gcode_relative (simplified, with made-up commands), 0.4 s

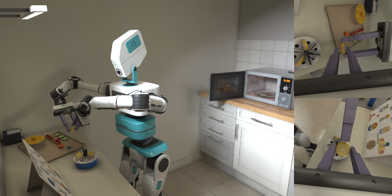R 432 -113 216, 0 71 -71, 100 1 0, 44. L 433 -78 240, 0 -71 -71, 1 -71 71, 23. Base. Camera 1006 1203 778, -64 -72 -27, -74 67 -3

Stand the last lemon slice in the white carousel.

T1 G91 G1 X0.0 Y0.0 Z0.0 A0.0 B0.0 C0.0 S41.8
T2 G91 G1 X-0.1 Y-19.8 Z-20.3
